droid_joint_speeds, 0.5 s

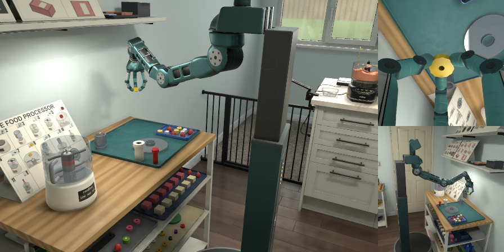R joints 23 62 62 -20 -87 -154, 634 -277 271, 1 -1 -100, -58 82 -1, 27, tips 0 -21 151, 20 11 151, -19 11 152. Torso joints 682. Base. Camera -258 1192 699, 35 -87 -35, -93 -38 2

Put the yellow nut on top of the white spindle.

[-0.43, -0.26, 0.74, 0.02, -0.43, -0.21, 0.92, 0.000, 0.000, 0.000, 0.000, 0.000, 0.000, 0.000, 0.000, 0.000, 0.000, 0.000, 0.000, 0.000]
